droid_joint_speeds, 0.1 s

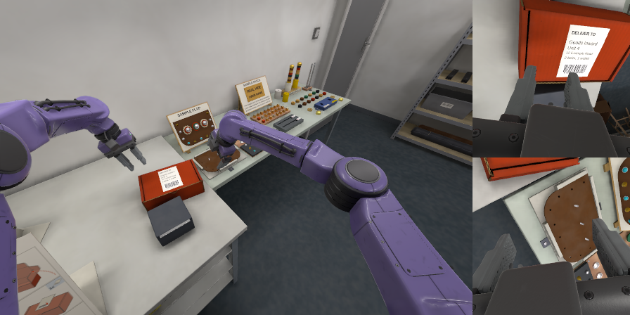R joints 94 6 86 57 -69 -70 -47, 673 59 160, 36 34 -87, 79 38 48, 94. L joints 131 14 -6 62 36 -85 30, 612 338 180, 0 -28 -96, 41 -88 25, 36. Torso joints 730. Base. Head -2 42. Camera 134 -3 633, 74 -3 -67, -4 -100 0

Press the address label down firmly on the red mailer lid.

[-0.01, -0.02, 0.00, -0.05, 0.01, 0.00, -0.03, 0.00, -0.59, -0.54, -0.08, -0.56, -0.19, 0.13, 0.46, 0.61, 0.000, 0.000, 0.000, 0.00, 0.00, 0.00]
